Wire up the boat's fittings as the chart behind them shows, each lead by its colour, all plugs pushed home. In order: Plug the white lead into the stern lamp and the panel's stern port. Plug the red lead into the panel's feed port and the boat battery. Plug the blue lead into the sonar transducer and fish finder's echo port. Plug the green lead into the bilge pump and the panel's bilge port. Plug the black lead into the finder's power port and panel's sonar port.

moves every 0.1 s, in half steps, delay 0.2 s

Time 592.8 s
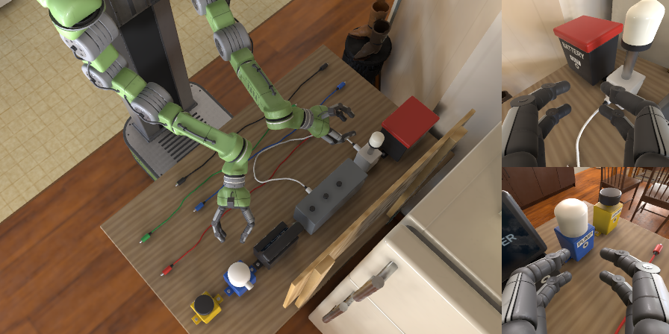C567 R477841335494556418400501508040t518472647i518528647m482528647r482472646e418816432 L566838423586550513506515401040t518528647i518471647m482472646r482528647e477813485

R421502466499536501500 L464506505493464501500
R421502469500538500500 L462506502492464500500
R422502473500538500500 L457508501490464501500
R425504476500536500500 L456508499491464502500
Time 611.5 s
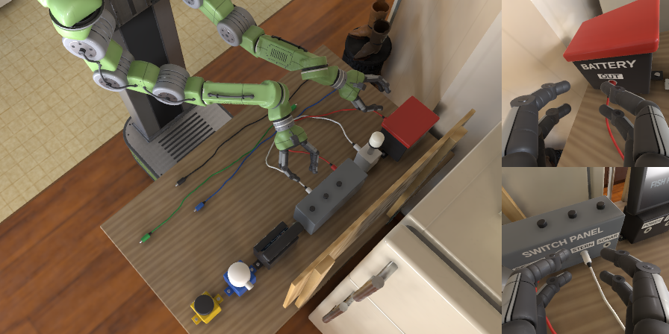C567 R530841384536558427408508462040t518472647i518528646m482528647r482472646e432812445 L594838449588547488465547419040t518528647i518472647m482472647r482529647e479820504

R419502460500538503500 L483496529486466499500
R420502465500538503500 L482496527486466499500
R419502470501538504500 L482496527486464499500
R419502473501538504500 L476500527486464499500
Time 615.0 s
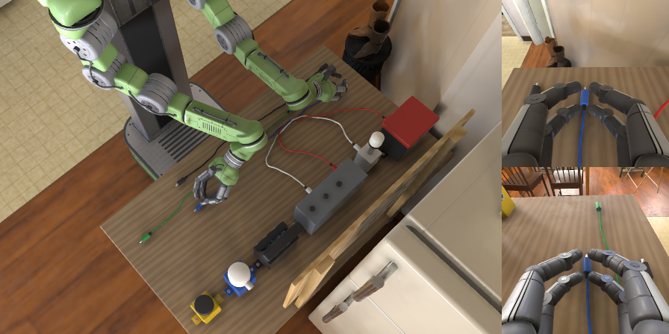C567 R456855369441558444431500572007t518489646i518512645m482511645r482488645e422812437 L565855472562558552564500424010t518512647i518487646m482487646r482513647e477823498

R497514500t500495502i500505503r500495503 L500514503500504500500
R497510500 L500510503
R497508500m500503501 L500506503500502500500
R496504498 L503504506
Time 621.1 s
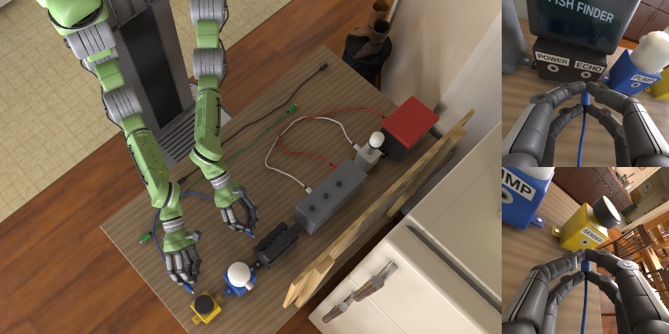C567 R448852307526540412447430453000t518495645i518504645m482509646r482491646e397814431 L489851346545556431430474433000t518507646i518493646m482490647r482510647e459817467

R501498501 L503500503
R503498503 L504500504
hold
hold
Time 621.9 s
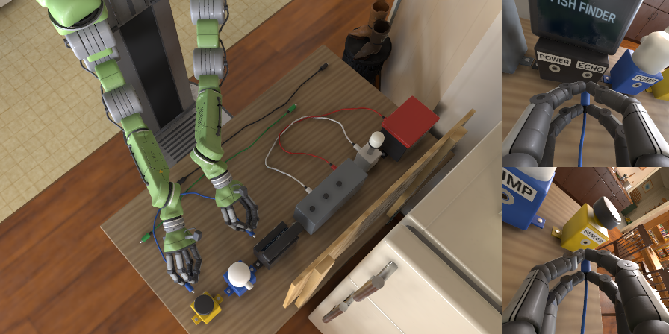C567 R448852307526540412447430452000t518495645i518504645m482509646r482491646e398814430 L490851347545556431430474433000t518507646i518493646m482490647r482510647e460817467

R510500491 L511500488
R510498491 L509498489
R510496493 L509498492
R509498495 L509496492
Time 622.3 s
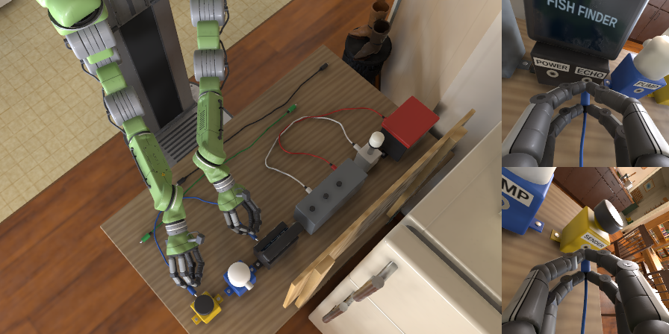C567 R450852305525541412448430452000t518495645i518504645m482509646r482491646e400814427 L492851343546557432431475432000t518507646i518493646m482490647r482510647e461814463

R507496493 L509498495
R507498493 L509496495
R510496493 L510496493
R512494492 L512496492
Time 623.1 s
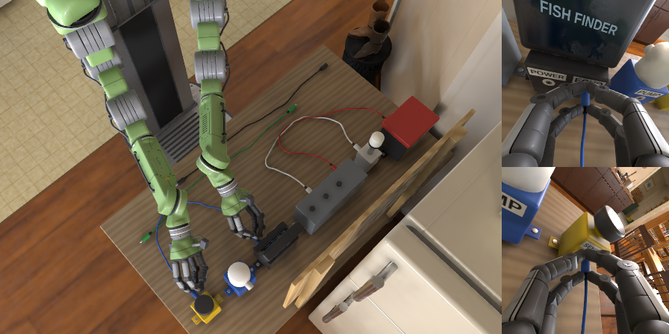C567 R453852302525542412447430452000t518495645i518504645m482509646r482491646e402813423 L495850340545558432431475432000t518507646i518493646m482490646r482510646e462811459

hold
hold
hold
R507496493t500526482i500463471m500459469r500541469 L507498493t501500500i500501499m500504499r500498499
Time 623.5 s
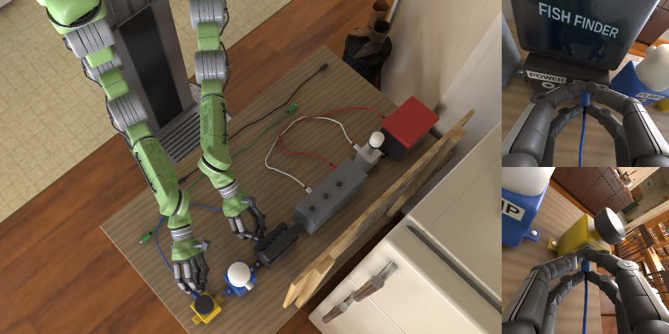C567 R454852301524542412447430452000t518495645i518504645m482509646r482491646e403813423 L495850340545558432431475432000t518507646i518493646m482490646r482509646e462810459

R504498496t500508493i500484488m500480487r500520487 L507498496t500509501i500492501m500495500r500506501
R503498497t500485501i500513500m500508499r500492499 L506498497t500518501i500482501m500486500r500515501
R501498499t500478502i500524502m500519501r500481501 L504498499t500520501i500480501m500483501r500518501
R501498501m500521501r500478501 L503498500497500500500t501520501i500480501m500486500r500515500
R497496508m500515501r500483501 L499492501t501519502i500483501m500493500r500507500
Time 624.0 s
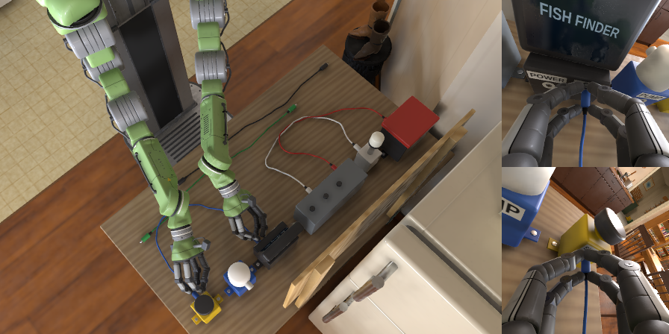C567 R454852301524541412448429452000t518492644i518505643m482510645r482491645e403813423 L496850340545558432431475432007t518511645i518489645m482485646r482514646e462811459

R492478518i500510501m500505500r500494500 L492478512t501515502i500487501
R483464529500502497500i500504500r500500501 L489464526500498500500t500504501
R473452535499512493500i500501500m500499500r500502500 L502460550503488500500t500496500i500500501
R464450532499522487500 L522462569504478499500t500494500i500505500
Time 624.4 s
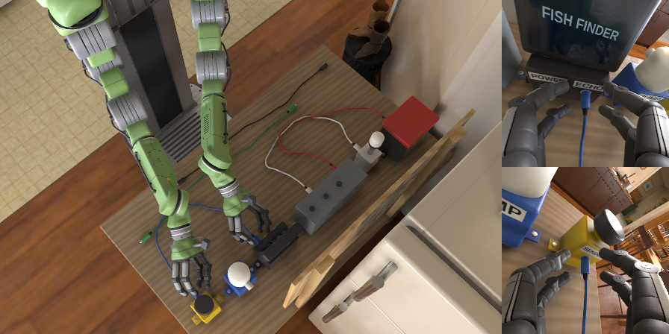C567 R453851302525541412447429452039t518473647i518527647m482529646r482470646e401813425 L495849340546557431431474432049t519533646i518468646m482472646r482528647e462812461

R465458524499528484500i500499500 L541478576506470500500i500506500
R465470515500532482500 L550492573506466500500
R467480511500532482500 L554500572507464499500
R468484512500532482500 L553502574507464499500
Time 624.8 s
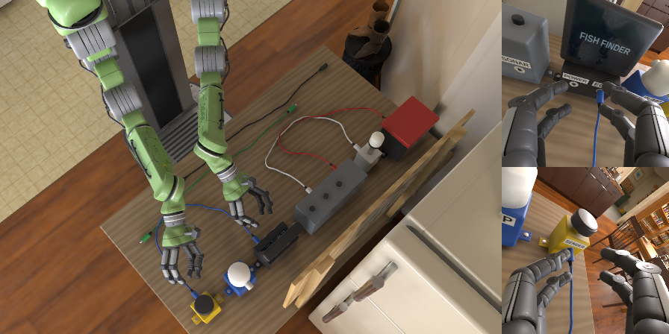C567 R446841308516539409436434460040t518472647i518528647m482528646r482472646e398813432 L499842353554559439441475423043t519529646i518470647m482472646r482528647e461815468

R468484515500532482500 L550502576507464499500i500501500
R466486519498532483500 L545500577507464499500
R468488521498532483500 L544502579507466499500
R468492521500532482500 L541502579507466499500
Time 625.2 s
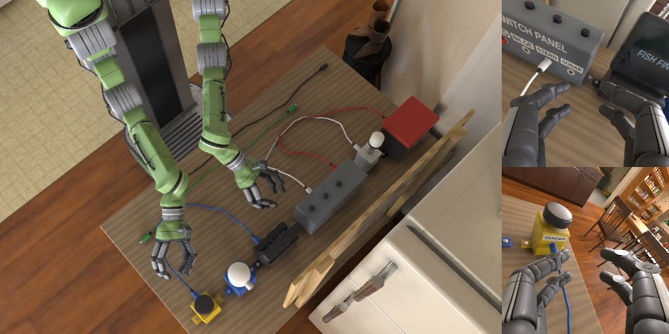C567 R439838310500538408420445477040t518472647i518528646m482528646r482472646e398815434 L510843369567561457461479410041t519528646i518471647m482472646r482528647e462816472

R469492522501532483500 L537504580508464500500
R470496524501530483500 L533504581508464500500
R473496527500530482500 L531502582507464499500
R473500530500532482500 L528502582507464499500
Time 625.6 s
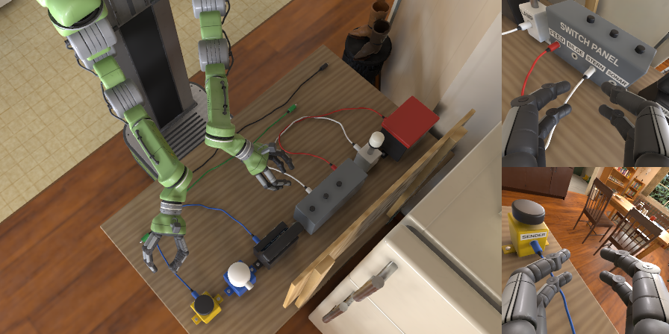C567 R431836314484539409410456497040t518472647i518528646m482528646r482472646e398816436 L518843385575563478484484403040t519528647i518472647m482472646r482528647e463817475

R474500531501532483500 L523500582506464500500
R476502533499532484500 L518500583507464499500
R478502536498532483500 L515502583507464499500
R480504537500532482500 L511500581508466500500
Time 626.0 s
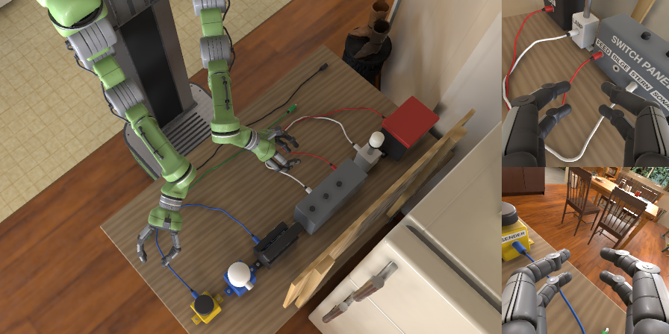C567 R424836321468543415407470520040t518472647i518528646m482528646r482472646e399816436 L524844405577563502512488401040t519528646i518472647m482472646r482528647e465817480

R481506539500530482500 L507498580508466500500
R482508540501530483500 L503500581507464499500
R485510543501532483500 L500500581507464499500
R488512543500532482500 L497500578508464500500
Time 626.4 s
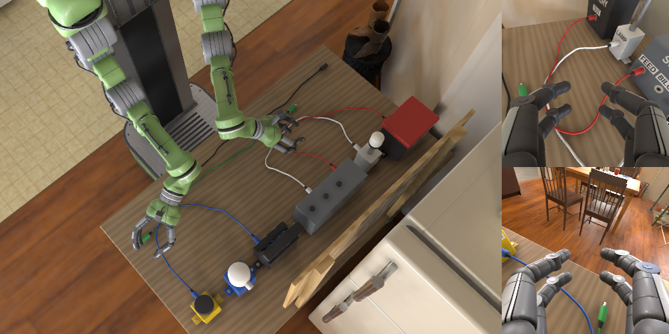C567 R420838328457547423410481538040t518472647i518528646m482528646r482472646e399816437 L526844420575563521532493406040t519528646i518472647m482472646r482528647e465817482

R489514545500530482500 L495500575508464500500
R490516546501530483500 L490502573507466499500
R495518542502528485500 L488506565507470499500
R497522535502524487500 L487510552506474500500
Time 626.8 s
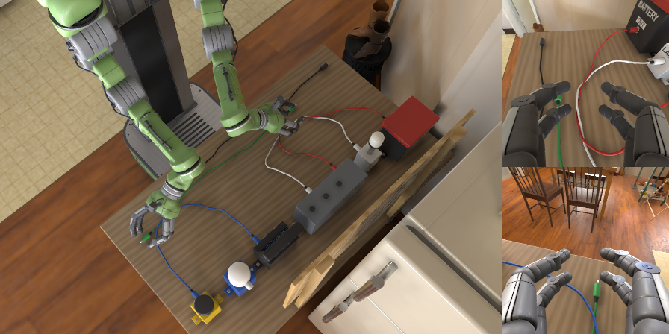C567 R416841338447554435420494560040t518472647i518528646m482528646r482472646e400815438 L525844439566561544557497418040t519528646i518472647m482472646r482528647e466813487

R499526523500516492500 L493518534504482502500
R499528511 L496524520503490500500
R498518504 L498518507
hold
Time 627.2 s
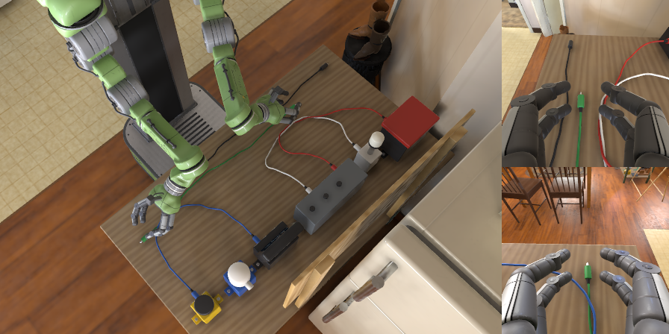C567 R416847345443559443429500571040t518472647i518528646m482528646r482472646e400816438 L522847448558560555569500428040t519528647i518472647m482472646r482528647e467810488

hold
hold
R500498503
hold
hold
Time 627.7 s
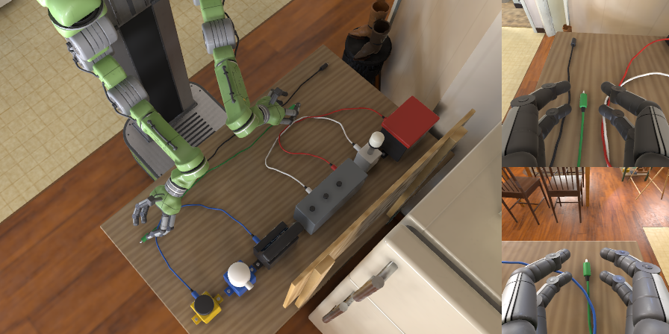C567 R416848345443559443429500571040t518472647i518528646m482528646r482472646e400816438 L522849448557560556570500429040t519528647i518472647m482472646r482528647e467811488

L497498503
hold
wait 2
R499506501t500503500i500497500m500498500r500502500 L500504503t500497500i500503500m500503500r500497500
R497512500t500509500i500492500m500492500r500508500 L501508504t500492500i500509500m500508500r500492500
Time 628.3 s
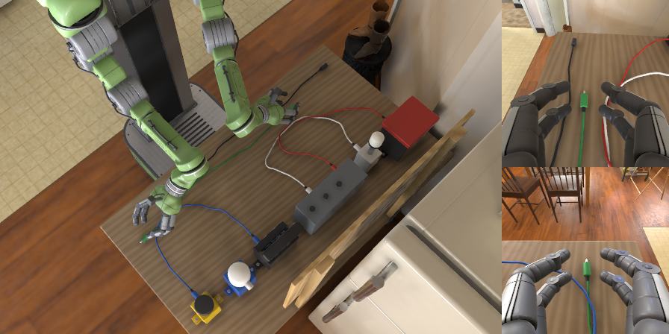C567 R416848345443559443429500571040t518472647i518528646m482528646r482472646e400816438 L522848449557560556570500429040t519528647i518472647m482472646r482528647e467811488

R496516501499498499500t500512500i500488500m500489500r500511500 L501510504t500488500i500512500m500512500r500488500
R496518501t500512500i500488500m500489500r500511500 L500510503t500488500i500512500m500512500r500488500e500500500
R496520501500498500500t500506500i500495500m500490500r500510500 L500510503t500496499i500506498m500506498r500494498e500498500
R497518500500498500500t500504500i500495500m500495500r500505500 L500510503t500486494i500522491m500521491r500479491e500500500
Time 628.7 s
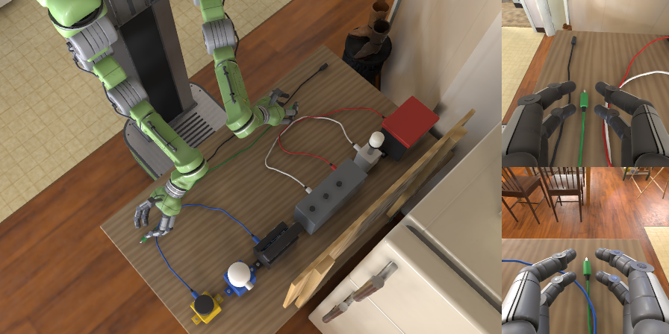C567 R415851345443559443429500570021t518483647i518519647m482520646r482480646e400817438 L522850449557560556570500429021t519518647i518481647m482481647r482519647e467812488

R497520500500496500500i500499500m500499500r500501500 L501512504t500497500i500503500m500503500r500497500e501502501
R497516500t500506497i500491497m500494497r500506497 L501512504t500491497i500513495m500513495r500487495e501502501
R497514500t501500500i500498500m500498500r500502500 L501512504t500504503i500494504m500494504r500506504e501504501
R499514501500498500500t500499501 L500512503t500499500i500502500m500502500r500498500
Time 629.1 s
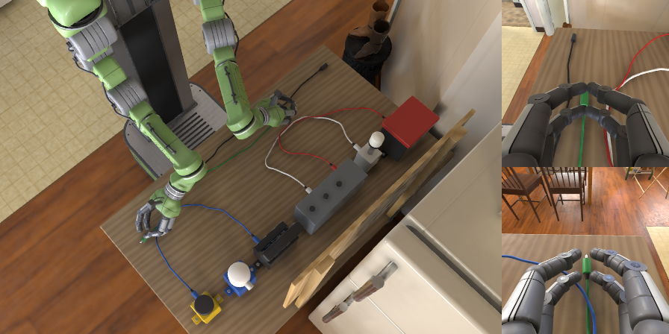C567 R415856344444559442428500569010t518488647i518514647m482514646r482487646e399818439 L522853449557560556570500429000t519509645i518493644m482492644r482508644e467812488

R499510501 L500512503t500501501i500499501m500499501r500501501
R499506501t500499500 L500512503t500502501i500495502m500496502r500503502
R499502501 L501510504r500504502
L501510504500502500500
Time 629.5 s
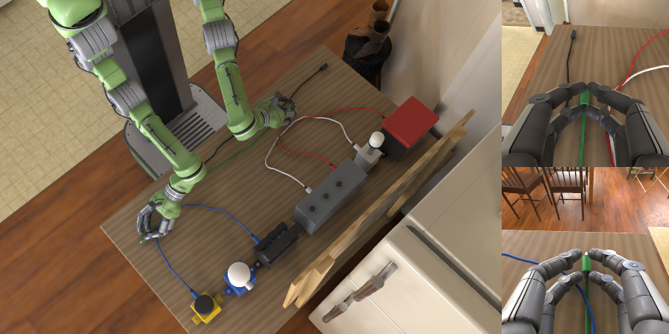C567 R414859344445559441427500568007t518488647i518512647m482512646r482488646e398820439 L522856449557559556570500429001t519510646i518493645m482492645r482508645e467813489

R495498507 L501510504m500499500
R491498511 L500508503
R489498512 L500506503
R489498512 L500506503
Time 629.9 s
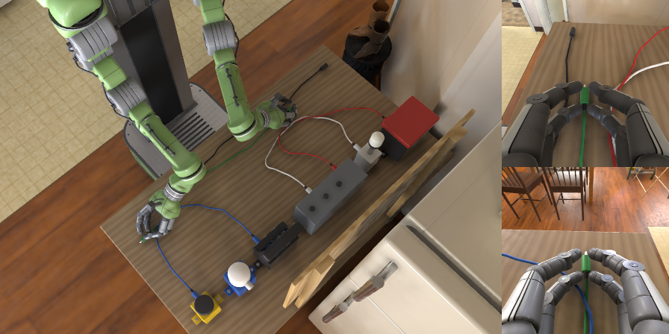C567 R414859344445559441427500568008t519488646i518512647m482512646r482488646e398820440 L523858450558559556569500428008t519512646i518488647m482488647r482511647e467815489

R493502507 L500504503
L501502501
R499504501 L504502504
R497504500 L507504507
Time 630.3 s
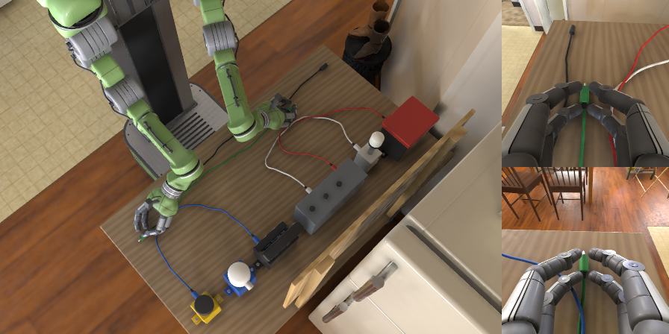C567 R412859346445559441427500568008t519488646i518512647m482512646r482488647e396820442 L523859450558559556569500428008t519512646i518488647m482488646r482511647e467816489

R495502497 L507502510
R493500495 L507502510
R496500498 L503502506r500501500
R500500503r500499500
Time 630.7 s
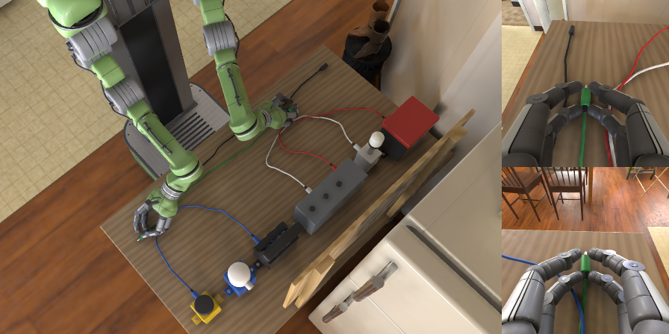C567 R411860345445559441427500568008t519488646i518512647m482512646r482488646e396821441 L524860451558560556569500428008t519512646i518488647m482489646r482511646e467816490

hold
L499500501m500499501r500502501
hold
hold
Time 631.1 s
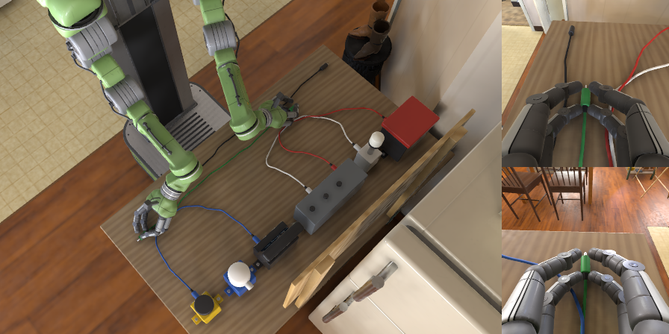C567 R411860345445559441427500568008t519488646i518512647m482512646r482488646e396821441 L524860451558559556569500428008t519512646i518488647m482489646r482511646e467817490

Rt500505500i500495500m500496500r500504500 Lt500495500i500505500m500505500r500496500
Lr500495500
Rt500505500i500495500m500495500r500505500 Lt500495500i500506500m500506500r500495500
Rt500505500i500495500m500499500r500499500 Lt500499500i500502499m500503499r500497499
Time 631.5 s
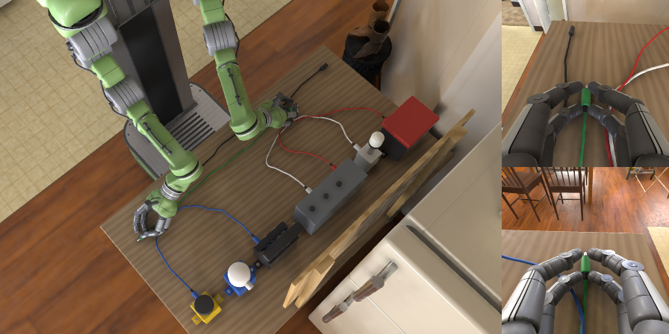C567 R411860345445559441427500568003t519491646i518510647m482511647r482489647e396821441 L524860451558559556569500428003t519509647i518490647m482490647r482511647e467816490

Rt500505500i500495500r500499500 Lt500492496i500513493m500515493r500485493
Rt500505499i500494499m500500499 Lt500481488i500528482m500530481r500470481
Rt500502499i500496498m500497499r500503499 Lt500470480i500541468m500544466r500456467
Rt500511494i500483491m500484493r500515493 Lt500469478i500542465m500546463r500454463
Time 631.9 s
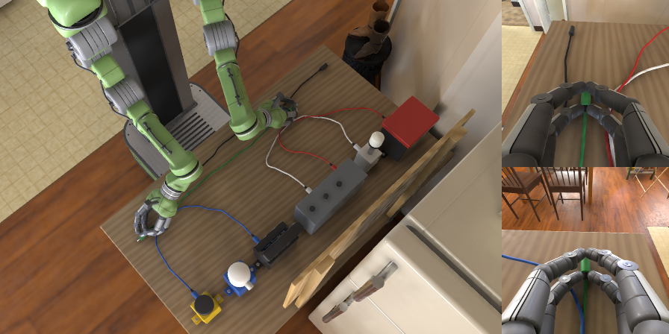C567 R411860345445559441427500568000t519494648i518507648m482511647r482489647e396821441 L524860451558559556569500428000t519506646i518494646m482491647r482509647e467816490

Rt500522487i500468480m500468483r500531483
Rt500532477i500456464m500457467r500543468 Li500542466
R504490496t500533476i500454461m500455464r500545465 L504490496
R514470485r500545464 L514472485
